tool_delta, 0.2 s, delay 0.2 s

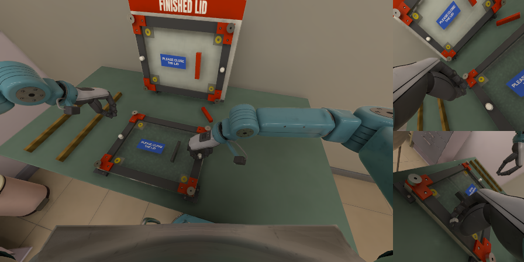R 13 454 207, 0 100 -1, -99 0 13, 8, tips 15 34 124, 24 56 125, 6 58 125. L -319 366 332, 0 100 -1, -31 -1 -95, 0, tips 16 -42 124, 23 -52 125, 7 -50 125. Base. Head 0 55. Camera 500, 0 82 57, 100 0 0

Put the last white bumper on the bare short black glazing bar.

R500500502500500500492t501512496i498494498m500495498 L500500500500500500501t500497499i500501500m500501500 B500500500 E501500
